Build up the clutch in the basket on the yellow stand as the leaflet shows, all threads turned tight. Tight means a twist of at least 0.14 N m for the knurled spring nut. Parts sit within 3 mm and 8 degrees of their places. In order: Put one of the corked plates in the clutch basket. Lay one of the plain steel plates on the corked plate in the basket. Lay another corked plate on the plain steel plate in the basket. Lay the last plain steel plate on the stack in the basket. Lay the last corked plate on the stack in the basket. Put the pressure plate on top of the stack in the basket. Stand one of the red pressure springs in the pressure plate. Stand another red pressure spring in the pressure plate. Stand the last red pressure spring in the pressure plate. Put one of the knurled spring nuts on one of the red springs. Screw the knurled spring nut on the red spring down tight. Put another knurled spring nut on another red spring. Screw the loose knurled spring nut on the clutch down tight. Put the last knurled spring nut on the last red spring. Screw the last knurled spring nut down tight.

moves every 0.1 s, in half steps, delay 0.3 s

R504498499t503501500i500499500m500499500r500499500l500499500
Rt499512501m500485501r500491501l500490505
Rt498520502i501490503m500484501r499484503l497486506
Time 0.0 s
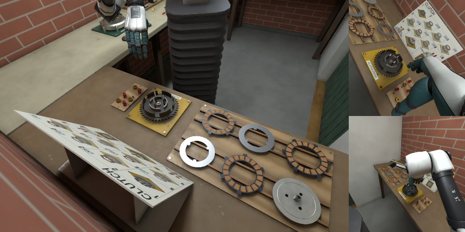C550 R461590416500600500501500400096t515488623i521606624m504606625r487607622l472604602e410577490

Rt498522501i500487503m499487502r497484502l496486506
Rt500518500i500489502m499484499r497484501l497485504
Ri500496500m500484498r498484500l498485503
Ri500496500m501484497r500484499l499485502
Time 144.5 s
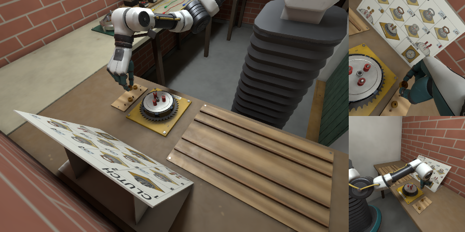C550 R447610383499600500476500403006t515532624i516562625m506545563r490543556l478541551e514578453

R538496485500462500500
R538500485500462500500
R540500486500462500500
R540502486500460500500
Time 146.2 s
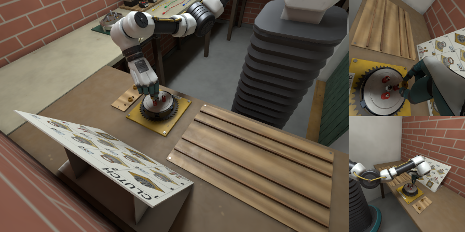C550 R468614374500600500552500415006t515532624i516562625m506545563r490543556l478541551e516576439

R502506500498500500500
R502506502
R503508504
hold
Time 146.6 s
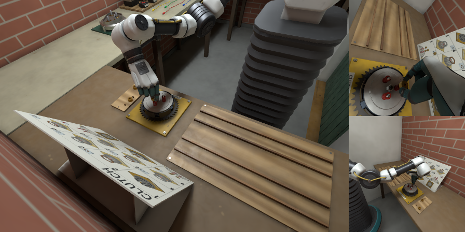C550 R468616373500600500552500415006t516532624i516562625m506545563r490543556l478541551e516576438

R502506502
Rt502509497
hold
hold
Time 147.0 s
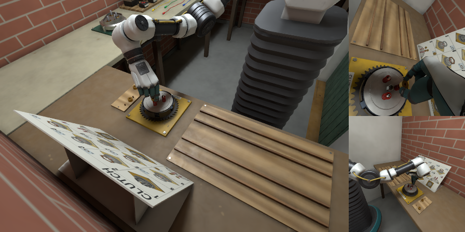C550 R468616374500600499552499415006t516533624i516562625m506545563r490543556l478541551e516576439

R502504502502540500500
R503504504502580500500
R505504505500606500500
R507504503500608500500t501508498
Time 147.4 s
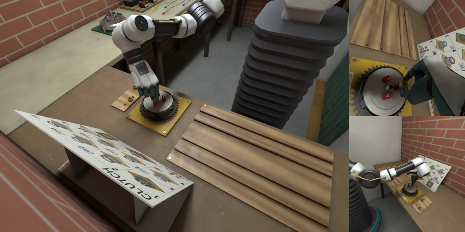C550 R468616373500600500546500411006t516533624i516563625m506545563r490543556l478541551e517578440

R506504501500612500500
R506498497498614500500
R504498497498616500500
R504498499500616502500
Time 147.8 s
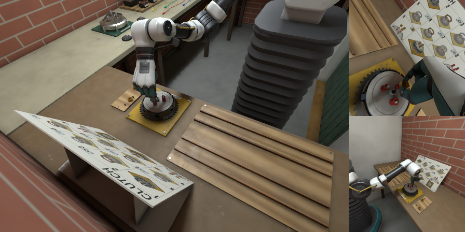C550 R468617374500600501475501403007t516532624i516562625m506545562r490543556l478541551e526590451

R504496499500616502500
R504496499500618500500
R504498499500618500500
R504498499502616500500
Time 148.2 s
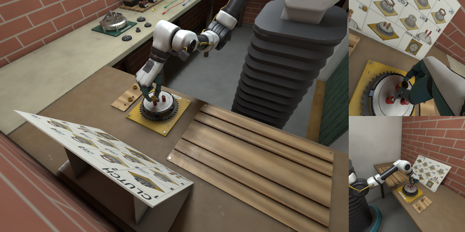C550 R468617374500600500414500450007t516532624i516562625m506545562r490543556l478541551e540597441

R504496499502584502500
R504496499502542502500
hold
R504496501500502500500
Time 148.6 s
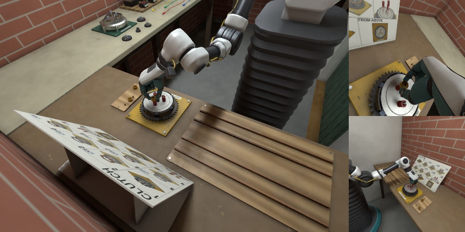C550 R468617374500600499402500520007t515532624i516562625m506545562r490543556l478541551e545592426

hold
R504498499500504500500t502506498i500494498
R504500499500516500500t500501500i500499500
R504500501500520500500t500498500i500501500
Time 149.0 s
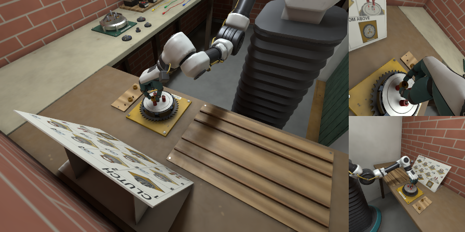C550 R468617374500600500403500525007t516532624i516562625m506545562r490543556l478541551e545592424

R504500501500502500500t500496500i501503500
R504500501500472500500t500497500i500502500
R502498502500434500500
R503496504500406500500
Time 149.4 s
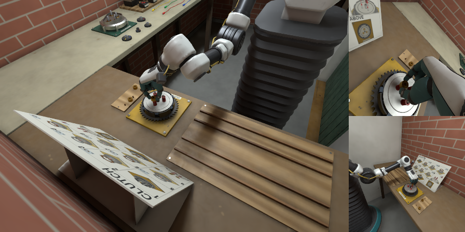C550 R468617374500600500405500532010t515530624i516565626m506545562r490543556l478541551e545591423

R503496504500390500500m500500501r500499501l500500501
R502496502500388500500m500499503r500498502
R502496500498388500500m500499503r500499502
R504494497498390500500l500500501
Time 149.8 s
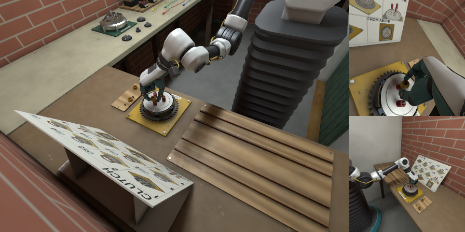C550 R468618374501600500403501476012t515528624i516566626m506545563r490543556l478541551e544597435

R504494499498388500500m500500502r500498503l500500503
R502494500498388500500t500499500i499500500m500500502r500499506l501498505
R502496502498388500500m500500507l501499503
R502494500500390498500m500500506r500500504l500500502
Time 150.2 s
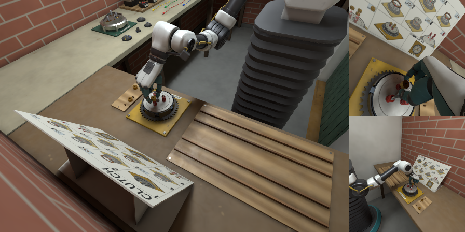C550 R469618374500600501446501416012t515528624i516566626m506544566r490541558l478541553e533595449

R502494500500392498500m500500505l500500502
R500492500500396498500r500500502
R502496500498408500500m500500502r500500502
R504496499498422500500l501500501
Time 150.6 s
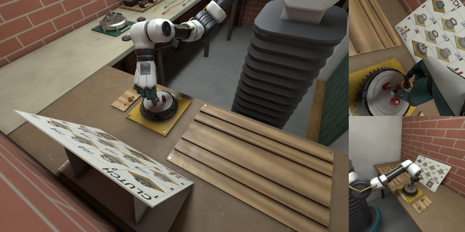C550 R468618374500600501518501402013t515527624i515566626m506543572r490540564l478540557e520584448

R504496501500432500500
R504494501500454500500
Rl500499501
hold
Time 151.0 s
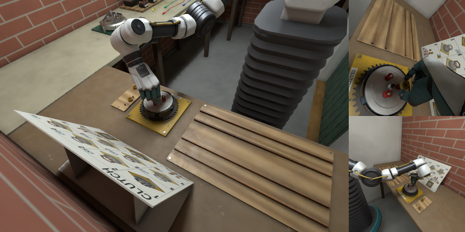C550 R468618374500600500568500427013t515527624i515566626m506543574r490540566l479540559e515571432

hold
hold
Rt500503500i500495500
Rt500504500
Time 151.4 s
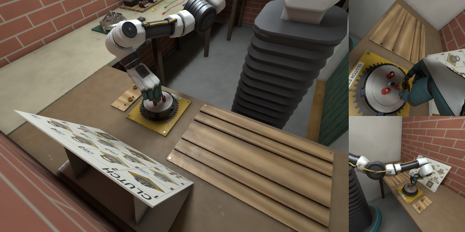C550 R468618374500600500575500434013t515527624i515566626m506543574r490540566l478539559e515567429

Rt500504500
R504494501t500501500i500497499
Rt501508498i502490497m500500499r500500498l501500499
Rt501516495i503483494m500500497r500500497l501500497
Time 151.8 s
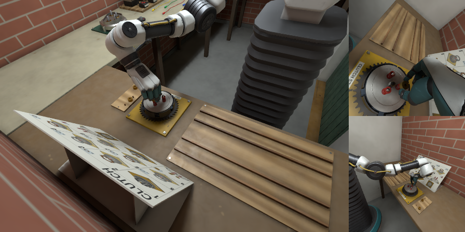C550 R468618374500600500575500433009t515529625i515562626m506543574r490540566l478539559e515567429

Rt501519494i503482493
R502496502500520500500t501519494i503482493m500500497r500500497l501500497
R502496502500546500500t501518494m500500497r500500497
R505494503500562500500i503483494m500500497l501501498
R505494503500574500500t502517495i502484494m500500497r500500497l500500498
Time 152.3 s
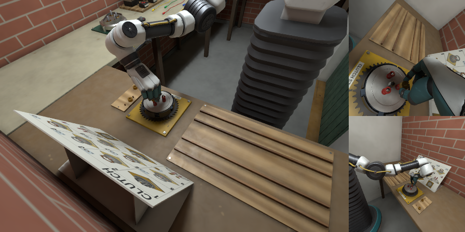C550 R468618374500600500572500431006t515531624i516560625m506543571r490540563l479539556e515569430

R502496502500590500500t504516495m500500497l500500498
R502496502500602502500t506514496i502485495m500500497r500501497l500500498
R504496501500608502500t505513497i502487496m500500497l500501498
R504496501500610500500t505512497i502487496m500500497r500501498
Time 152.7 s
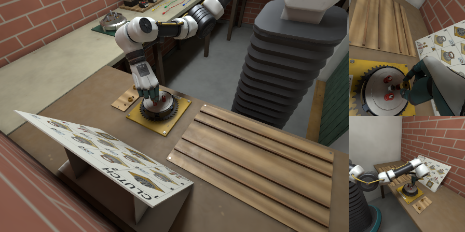C550 R468618374500600500530500405006t513531624i516560625m506544567r490540560l479539554e519582445

R504496499498612500500t505510497i502488496m500501498r500501498l500501499
R504496499500612500500t505507498i502490497m500501498l500501499
R504496501500612502500t504505499i501492498r500501499
R504496501502614502500m500501500r499502500
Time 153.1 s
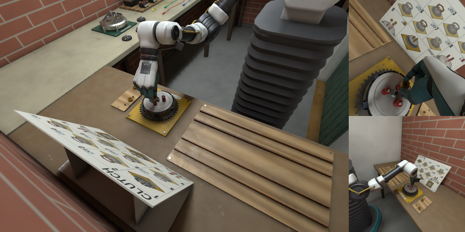C550 R468618374501600500457500410006t514532624i515561626m507544564r490541557l479540552e530593451

R504496501502612500500t503504499i501492498m500500501l500500501
R504498501502614500500t502503499i501493498m500500502r500501501
R504498501504612499500t501502499i501493498m500499502r500500502
R504496501504594501500i500494498m500499503r500499502l501499502
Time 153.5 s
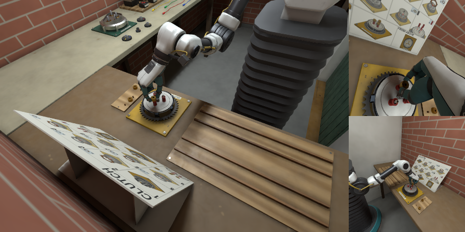C550 R468618374501600499407500464007t516532624i515562626m507545563r490543557l478541551e542597438

R506496499504552501500t500504499i501491497
R506496501502518500500t501509498i502487496m500501500r500500499l501500500
Rt501513496i503483494m500501498
Rt502513496i503482494r500501498l500501498
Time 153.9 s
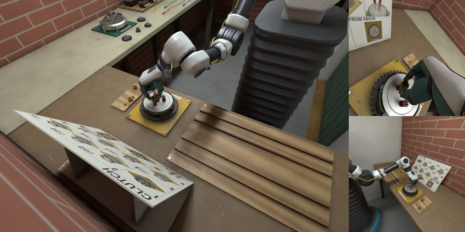C550 R468618374499600499403500524007t516531624i515562626m507544566r490542559l478540553e546592425

R506496501502502500500t501510497i502486495
R506496499502512500500t500504499i500495498r499500500l500500501
R506496499502522500500t500499500i500501500m500500501r500499501
R504496501502508500500t500497500i500503500
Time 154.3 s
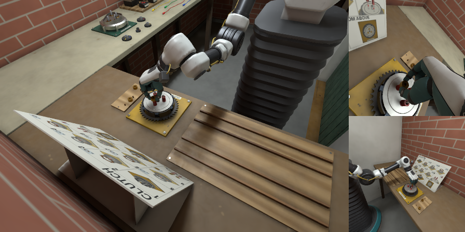C550 R468618374500600499403500525006t517532624i516561626m507545564r490543557l478541552e546592425

R504496501502482500500t500496500i500503500
R502496502502442500500
R502498502500412500500t500499500
R502496502500394500500t500501500
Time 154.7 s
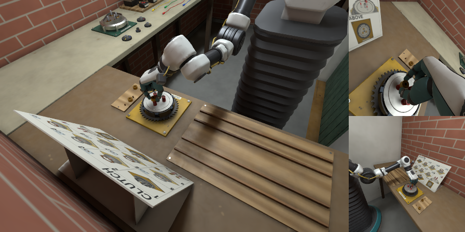C550 R468618374500600500404500528010t516530624i516565626m507545565r490542558l478541553e546592424

R502496502500390500500t500500501i500501500m500500502r500500502l501499502
R502496500500388500500t499499501m500501503r500498503l501498503
R504496499500388500500m500499506r500498504
R504496499500390500500t499499500i500499500r500498503l500499503
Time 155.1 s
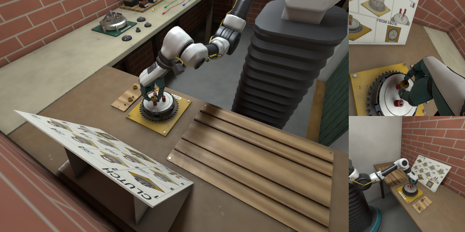C550 R468618374500600501407500464012t516529624i515566626m507545566r490542559l478541553e543597438

R504496499500388498500m499500502r500500502
R502496500500386498500m499500502r500500502
R502494500498388498500m500500502r500500502l501500502
R500494500498392498500m500500502r500500502
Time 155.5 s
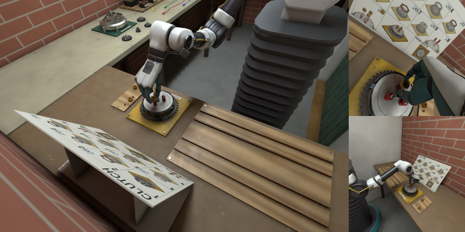C550 R469618374499600501458501409013t515528625i516567626m507544571r490540563l479539557e530593451

R502494500500394498500m500500502
R502494500500406498500r500501501l500500501
R504496499500420498500
R502496502500432500500
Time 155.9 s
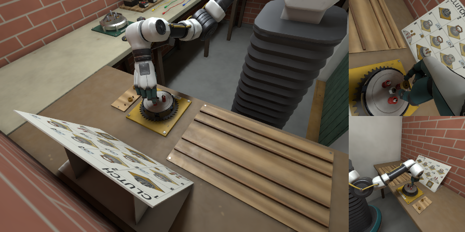C550 R468618374499600501531501405013t515527624i516566626m506544573r490540565l479539559e519582445

R504494501500446500500
R506494501500470500500
hold
hold
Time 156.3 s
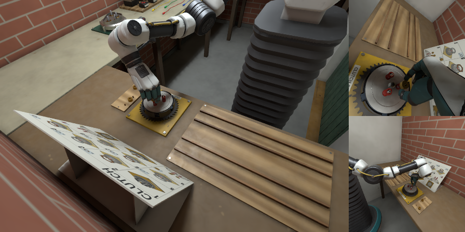C550 R468618374500600500572500430013t515527624i516566626m506544574r490540566l479539560e515568430

hold
Rt500505500i500495500
Rt500508498i500492498l500500499
Rt500503500i500496500l500501500
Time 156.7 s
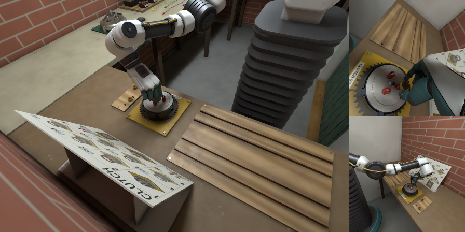C550 R468618374500600500575500434013t515527624i516566626m506544574r490540566l479539560e515567429

Rt500509497i501491497m500500499r500500499l500501499
Rt501517494i503483494m500500497r500500497l501500498
Rt502525491i504477490l501500497
R502494502498502500500m500500497r500500497
R502494500498522502500t502525491i504477491m500500497r500500497l501500497
R502494500500546502500i504477490m500500497r500500497
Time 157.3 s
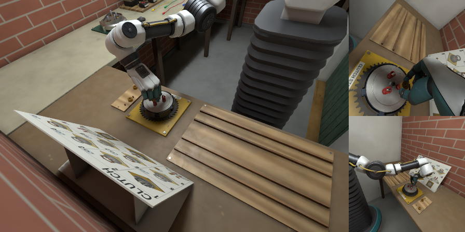C550 R468618374500600501575500434006t516531624i516560625m506544572r490540563l479539557e515567429

R502494500500562500500t502524491i504478491m500500497r500500497l500500498
R502494502500574500500t502520493i500483493m500500497r500500497l500500498
R504494501498588500500t505513496i494490496m500500497l500500498
R506494499498600502500t508510498i492493497m500500497r500501498l500501498
